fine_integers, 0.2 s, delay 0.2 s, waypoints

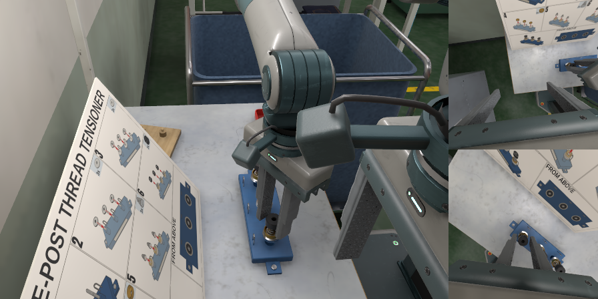R 525 163 73, 0 0 -100, 51 -86 0, 35. L 505 404 245, 0 0 -100, 0 -100 0, 128. Base. Camera 656 531 555, -9 -75 -66, -99 10 2
52478,16294,7316,-30277,-8344,28,3535,50493,40361,24531,31398,9,-27,12800,0,0,0

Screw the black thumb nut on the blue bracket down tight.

52453,16283,7407,-31403,736,38,34,50441,40323,24563,31407,10,-10,12800,51,59,1
